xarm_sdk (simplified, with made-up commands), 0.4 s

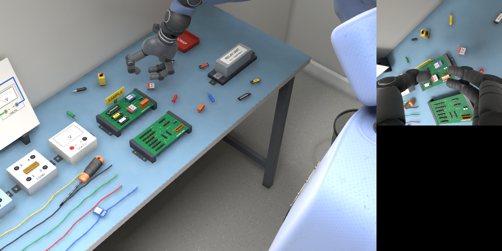R 884 -195 138, 38 22 -90, -49 -77 -40, 32, tips 0 -28 158, 15 26 160, -15 26 160. Base. Camera -119 744 1373, 44 -51 -74, -75 -66 1
arm.set_servo_cartesian([883.7, -194.8, 138.3, -156.1, -10.5, -37.1])
arm.set_gripper_position(176)
arm.move_thumb(0.0, -27.9, 158.4)
arm.move_index(15.2, 26.2, 160.3)
arm.move_middle(-15.2, 26.2, 160.3)
base.move(0.0, 0.0, 0.0)

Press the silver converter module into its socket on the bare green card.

arm.set_servo_cartesian([914.5, -239.1, 107.3, -174.8, -2.4, -43.3])
arm.move_thumb(0.0, -27.7, 158.4)
arm.move_index(15.2, 26.0, 159.5)
arm.move_middle(-15.2, 26.0, 159.5)
base.move(-0.2, 0.1, 0.0)
